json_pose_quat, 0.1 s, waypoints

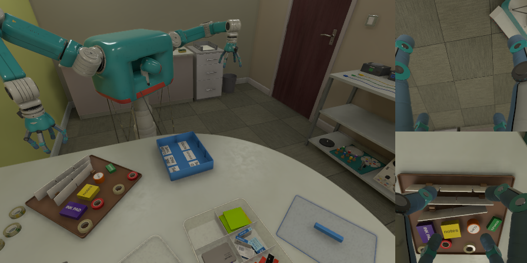R 142 -556 178, 0 0 -100, 56 83 0, 76, tips 0 -45 123, 45 0 123, 0 44 123, -45 0 123. L 363 455 276, 0 0 -100, 0 -100 0, 126, tips 0 73 123, 73 0 123, 0 -73 123, -73 0 123. Base. Camera 937 -741 645, -47 68 -56, 82 57 0
{"right": {"position": [0.142, -0.556, 0.178], "rotation": [0.001, -0.295, -0.955, -0.002], "gripper": 0.076, "thumb": [0.000, -0.045, 0.123], "index": [0.045, 0.000, 0.123], "middle": [0.000, 0.044, 0.123], "ring": [-0.045, 0.000, 0.123]}, "left": {"position": [0.363, 0.455, 0.276], "rotation": [0.001, -1.000, -0.001, -0.001], "gripper": 0.126, "thumb": [0.000, 0.073, 0.123], "index": [0.073, 0.000, 0.123], "middle": [0.000, -0.073, 0.123], "ring": [-0.073, 0.000, 0.123]}, "base": [0.000, 0.000, 0.000]}

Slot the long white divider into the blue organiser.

{"right": {"position": [0.134, -0.564, 0.175], "rotation": [0.003, -0.301, -0.954, 0.000], "gripper": 0.078, "index": [0.044, 0.000, 0.123], "ring": [-0.044, 0.000, 0.123]}, "left": {"position": [0.364, 0.455, 0.275], "rotation": [0.000, -1.000, 0.000, 0.000]}, "base": [0.000, 0.000, 0.002]}
